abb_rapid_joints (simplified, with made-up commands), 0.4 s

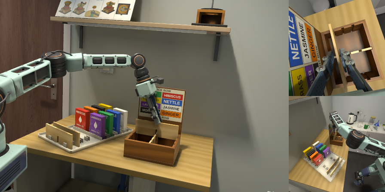R joints 9 76 -87 64 -115 -72 34, 484 -526 159, -8 -41 -91, -97 26 -3, 21. Torso joints 374. Base. Camera -654 -468 503, 98 1 -21, 3 -100 8
MoveAbsJ [8.9,76.2,-87.3,63.8,-115.3,-72.1,33.8], v10, fine, tool0;
g_MoveTo 21.1;
Set_torso [373.6];
Set_base [0.0,0.0,0.0];

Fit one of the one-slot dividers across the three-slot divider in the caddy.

MoveAbsJ [10.5,75.5,-87.5,62.1,-115.6,-73.0,33.6], v40, fine, tool0;
Set_base [-0.2,0.0,0.0];
